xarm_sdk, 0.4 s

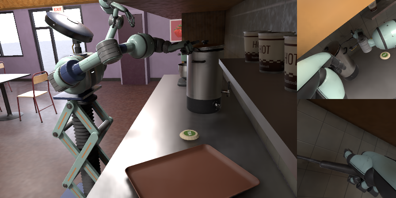R 720 -44 1283, 70 3 -71, 66 -39 64, 0, tips 55 100 78, 22 36 66, 5 35 55, -12 38 47. L 302 99 1459, 0 0 -100, -100 0 0, 96, tips 15 12 123, 21 -106 124, 4 -106 125, -13 -107 122. Camera 718 -1185 1431, -20 93 -31, 98 20 -5
right.set_servo_cartesian([720.2, -43.6, 1282.8, 138.0, -17.1, 74.3])
right.set_gripper_position(0)
right.move_thumb(54.7, 99.9, 77.5)
right.move_index(21.9, 36.2, 66.3)
right.move_middle(5.5, 34.8, 54.8)
right.move_ring(-11.9, 38.0, 47.3)
left.set_servo_cartesian([302.2, 99.4, 1458.6, 180.0, 0.2, -89.9])
left.set_gripper_position(850)
left.move_thumb(15.1, 12.1, 123.1)
left.move_index(21.1, -105.6, 124.2)
left.move_middle(4.0, -106.2, 125.3)
left.move_ring(-12.5, -106.9, 121.5)

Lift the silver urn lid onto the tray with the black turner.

right.set_servo_cartesian([722.4, -34.9, 1283.7, 138.0, -18.3, 74.2])
right.move_thumb(54.4, 100.1, 77.4)
right.move_index(22.4, 39.1, 61.4)
right.move_middle(5.2, 38.6, 54.0)
right.move_ring(-11.8, 39.2, 47.4)
left.set_servo_cartesian([301.9, 99.4, 1458.7, 180.0, 0.1, -89.9])
